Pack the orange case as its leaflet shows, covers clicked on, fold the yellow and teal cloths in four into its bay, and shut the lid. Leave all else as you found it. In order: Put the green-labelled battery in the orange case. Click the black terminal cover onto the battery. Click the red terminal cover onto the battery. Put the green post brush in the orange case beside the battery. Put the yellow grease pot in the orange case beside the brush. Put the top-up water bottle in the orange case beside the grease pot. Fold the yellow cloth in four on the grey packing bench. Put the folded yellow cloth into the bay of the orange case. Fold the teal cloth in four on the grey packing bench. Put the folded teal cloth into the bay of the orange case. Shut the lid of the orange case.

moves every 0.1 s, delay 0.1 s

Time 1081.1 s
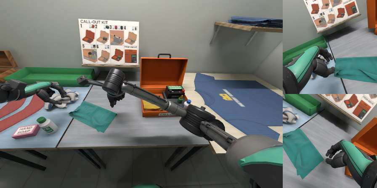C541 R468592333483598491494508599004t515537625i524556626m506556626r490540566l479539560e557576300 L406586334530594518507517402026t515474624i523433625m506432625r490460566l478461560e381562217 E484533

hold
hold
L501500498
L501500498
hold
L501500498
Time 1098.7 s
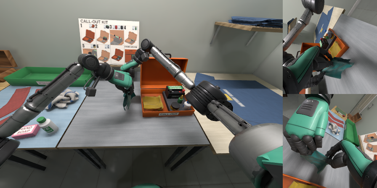C541 R483581364499599488400498498000t516536625i524551625m507551625r490543556l478542551e559555309 L484581345501592538400502498000t516453625i523438625m503448627r490457556l478458551e412565265 E484533

R525493507499496499500 L528494507500496501500
R511497501
R501500498 L500500499
hold
hold
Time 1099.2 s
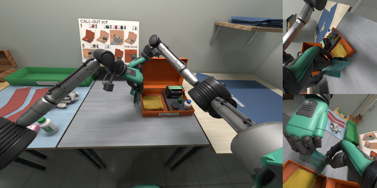C541 R494578368500599486400499493000t516536625i524551626m507551625r490543556l478542551e561552310 L496578349498593538400501493000t516453625i523438625m503447627r490457556l478458551e421561271 E484533

hold
hold
hold
R500501497
hold
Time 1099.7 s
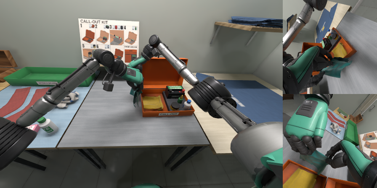C541 R494578368500599486400499493000t516536625i524551626m507551625r490543556l478542551e561552310 L496578348498593538400501493000t516453625i523438625m503447627r490457556l478458551e421562271 E484533

hold
hold
hold
hold
hold
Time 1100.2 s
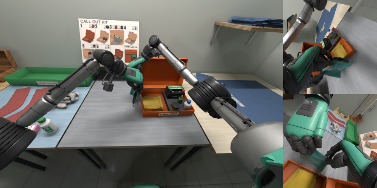C541 R494578368500599486400499493000t516536625i524551625m507551625r490543556l478542551e561552310 L495578348498593538400501493000t516453625i523438625m503448627r490457556l478458551e421562271 E484533

hold
hold
hold
hold
hold
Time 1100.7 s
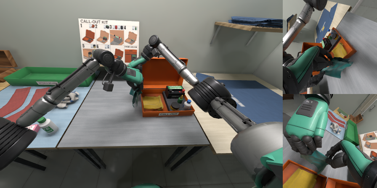C541 R494578368500599486400499493000t516536625i524551625m507551625r490543556l478542551e561552310 L495578348498593538400501493000t516453625i523438625m503448627r490457556l478458551e421562271 E484533

hold
hold
hold
hold
hold
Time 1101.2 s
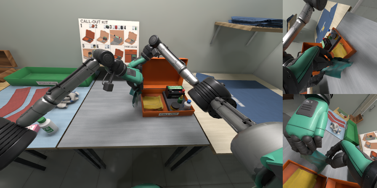C541 R494578368500599486400499493000t516536625i524551625m507551625r490543556l478542551e561552310 L495578348498593538400501493000t516453625i523438625m503448627r490457556l478458551e421562271 E484533

hold
hold
hold
R488503498 L487504499
R476508499 L475508500
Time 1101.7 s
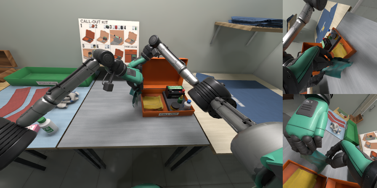C541 R494578368500599486400499493000t516536625i524551625m507551625r490543556l478542551e561552310 L495578348498593538400501493000t516453625i523438625m503448627r490457556l478458551e421562271 E484533

R477516499 L476516500
R490521499 L489521500
R510520499 L509520500
R525513500 L525514500
R535507500 L535507501
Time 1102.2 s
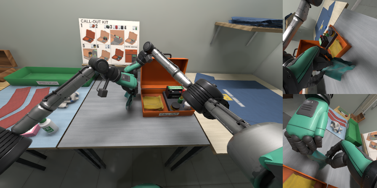C541 R489586369500599486400499493000t516536625i524551626m507551625r490543556l478542551e556554309 L491586349499593538400501493000t516453625i523438625m503448627r490457556l478458551e418565268 E484533

R538504500 L538503501
R538503500e517498499 L537503501500500500500
R537505500500500499500 L537505500
R536508501500500498500 L535508500500501498500
R534512500500500497500 L533512500500501497500
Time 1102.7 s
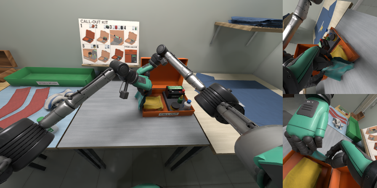C541 R505588370500599486400499493000t516536625i524551625m507551625r490543556l478542551e568556307 L507588351498593537400501493000t516453625i523438625m503448627r490457556l478458551e430565273 E484533

R531515500500500496500 L531515501501502496500
R529516500501499496500 L529517500501502496500e519500504
R527518500501499495500 L527518500501502495500e513494505
R525520499500499494500 L524519500501502495500e510492505
R522520499500499494500 L521520499501502494500e511496503
